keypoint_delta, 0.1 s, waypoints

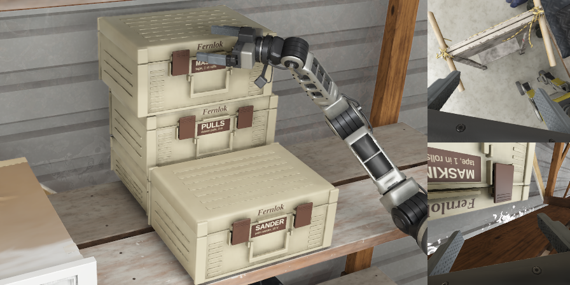R 15 530 1591, -96 3 29, -27 27 -92, 110. L 483 716 945, -28 96 -7, 19 13 97, 110. Camera 2155, 2 45 89, 100 -5 0

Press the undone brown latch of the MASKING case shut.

R547505475501501500501500500 L500500500
